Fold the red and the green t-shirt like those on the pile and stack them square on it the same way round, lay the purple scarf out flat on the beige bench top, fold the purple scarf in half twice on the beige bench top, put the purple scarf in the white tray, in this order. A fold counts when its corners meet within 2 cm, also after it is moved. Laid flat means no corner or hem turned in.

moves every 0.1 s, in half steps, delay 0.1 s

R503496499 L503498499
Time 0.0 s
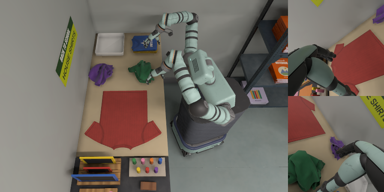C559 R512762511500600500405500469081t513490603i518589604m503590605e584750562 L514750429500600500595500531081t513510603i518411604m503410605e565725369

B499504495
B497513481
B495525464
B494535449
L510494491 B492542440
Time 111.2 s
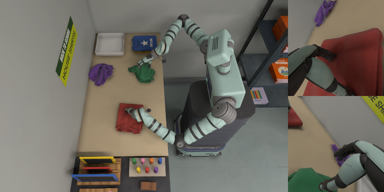C559 R497797491475597493406474476064t513501605i518577606m503578605e570754562 L477827408499600500573501432081t512510603i518411604m504410605e553803353

L508498501
L504498499500498500500
hold
hold
hold
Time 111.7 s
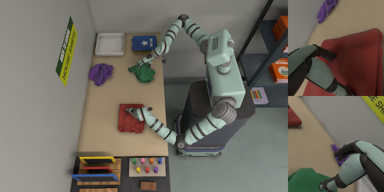C559 R497797491475597493406474476064t513501605i518577606m503578605e570754562 L478827408499600500577501436081t513511603i518411604m503410606e554804353

Lt501500500
hold
Lm499501501
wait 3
Lt500500499
hold
L500500500499500497500
L500500500497500497500t500500501m500502500
L503500499496500494500t500499501
L503502499496500494500t500499501
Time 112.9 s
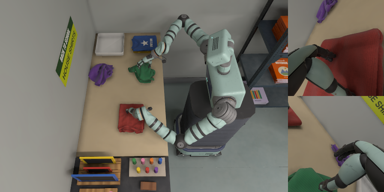C559 R497797491475597493407474476064t513501605i518577606m503578605e570754562 L478827408501600499577499436081t513511603i518411604m503411605e553804353

L501502498498500495500t500500501
hold
hold
L503502499498500499500
Lm501502500
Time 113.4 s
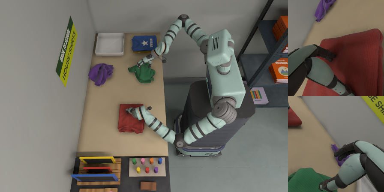C559 R497797491475597493406474476064t513501605i518577606m503578605e570754562 L478827408503600498577496436081t513511603i518411604m503410605e552803354

hold
hold
Lm500501501
hold
hold
hold
Lm501502501
hold
hold
Li500499500
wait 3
Lm500502502
hold
hold
Lm501502501
L503502499499498497500m501502500
L504502499499494497500
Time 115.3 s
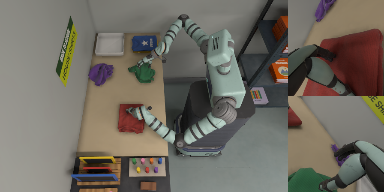C559 R497797491475597493407474476064t513501605i518577606m503578605e570754562 L478827408503600498577496436081t513511603i518411604m503410606e552803354

L508502501499488497500
L512502502499482497500
L512502502499480497500
L512502502499480497500
L513504500499478497500m500504501
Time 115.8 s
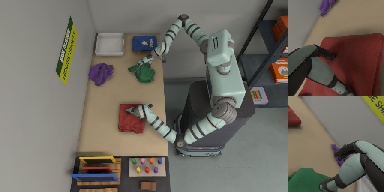C559 R497797491475597493406474476064t513501605i518577606m503578605e570754562 L480827409504600498586496450081t513511603i518411604m504409605e553804354

L513504500501478498500
L512502502499478497500m499505501
L512502502499478497500m499506501
L512502502499480497500i500499500
L513504500499480497500m499506501
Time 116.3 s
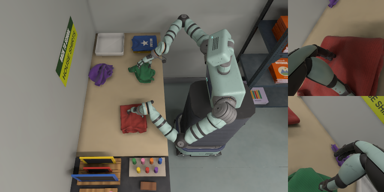C559 R497797491475597493406474476064t513501605i518577606m503578605e570754562 L482827410504600499594496466081t513511603i518411604m504409605e555806355

L513504500499478497500m499506501
L513502500501478498500
L512502502501478498500m499506501
L512504502499478497500m499506501
L510504501499482497500
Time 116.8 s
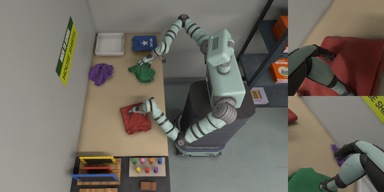C559 R497797491475597493406474476064t513501605i518577606m503578605e570754562 L485827411504600500599496486081t513511603i518411604m503410605e556809358

L508502501499486497500
L507502498
L505502498501496498500
hold
Lm500505502
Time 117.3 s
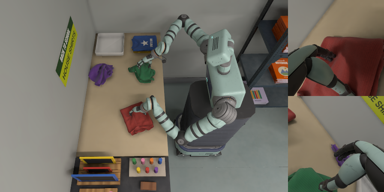C559 R497797491475597493407474476064t513501605i518577606m503578605e570754562 L486827411504600500600496495081t513511603i518411604m503411605e556810361

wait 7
Lm500505501
hold
hold
Lm500504500
hold
hold
hold
hold
hold
hold
Lm499503501
hold
L503504499500500500500
L504504499501500503500
L505504498501498504500
L503504497501498504500m500503502
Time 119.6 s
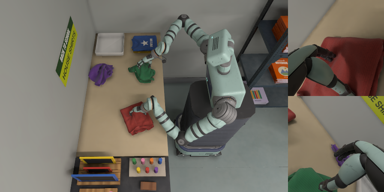C559 R497797491475597493407474476064t513501605i518577606m503578605e570754562 L486827411502600500600498495081t513511603i518411604m503411605e557811360

Li500501500
hold
Lm500503501
Li500499500
hold
hold
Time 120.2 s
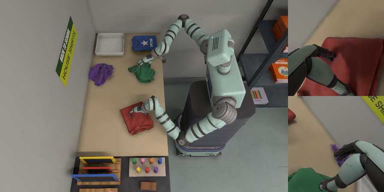C559 R497797491475597493407474476064t513501605i518577606m503578605e570754562 L486827411499600500600501495081t513511603i518411604m503411606e558811360

L503502499499494497500t501499500m501503500
L504502499499490497500
L506502500501486498500t501500499m500503500
L509502499501484498500t500501499
L509502499501482498500t500503498
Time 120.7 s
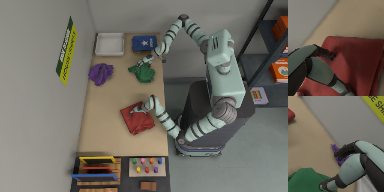C559 R497797491475597493406474476064t513501605i518577606m503578605e570754562 L487827412500600500600500503081t513511602i518410604m504410605e558812362

L509502499501482498500t500503498i500501500
L508504501501482498500
L506504500501482498500
L506502500501482498500t500501500m499503501
L509504499501480498500
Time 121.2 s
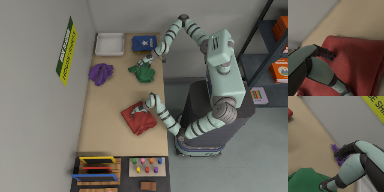C559 R497797491475597493407474476064t513501605i518577606m503578605e570754562 L488827412500600500598500520081t513514600i518411604m504410605e559814367

L509504499501480498500m498503501
L509504499501482498500
L507504498499482497500
L506504500499482497500
L506504500501482498500
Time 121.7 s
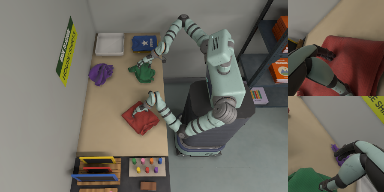C559 R497797491475597493406474476064t513501605i518577606m503578605e569754562 L490828413500600500593501537081t512514600i518411604m504410605e561817375

L509504499501480498500m499504501
L509504499501480498500
L508504501501482498500i500502500
L506504500501486498500i500503501
L505504498503490499500i500504501m498505501
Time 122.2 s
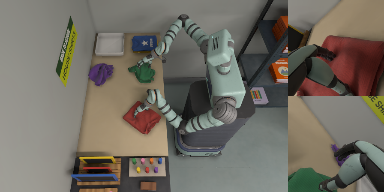C559 R497797491475597493406474476064t513501605i518577606m503578605e569754562 L491828413499600499586501552081t512514600i518412604m504410605e563818382

Li500505501
Li500506501
Li500505501m499504501
L503504499501500496500i500505502
Li500505501
Li501505501
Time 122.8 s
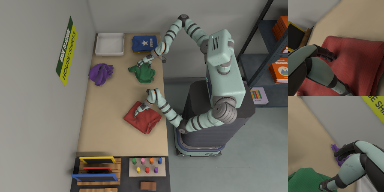C559 R497797491475597493407474476064t513501605i518577606m503578605e569754562 L491828413499600499585501553081t512514600i517417606m503411605e563818383

Li501505501
Lm500503502
Li500504501
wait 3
Li500502500m500503500
Lt501500500i500501500m500502500
Li499501500
hold
Li499501500
hold
hold
Li500501500
hold
hold
L503504497m501502501
L503504497503494499500i500502501
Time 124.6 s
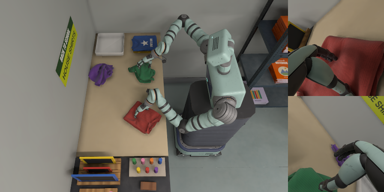C559 R497797491475597493407474476064t513501605i518577606m503578605e569754562 L491828413499600499585501553081t513514600i517421606m503411605e563818383

L505504498503490499500
L507504498501486496500
L507504498501482496500t499500500i499501500
L507504498503480499500t499500500i499500500m499503501
L510504497503480499500
